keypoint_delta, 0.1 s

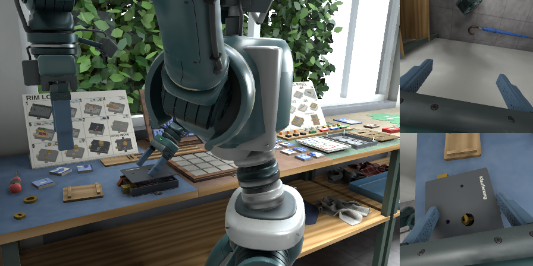R -176 395 1053, -61 71 -36, -51 0 86, 100. L -217 133 507, 1 100 0, 43 0 -90, 110. Base. Camera 452, 0 25 97, 100 -2 0

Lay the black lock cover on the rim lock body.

R502503490495499508504500491 L500500500
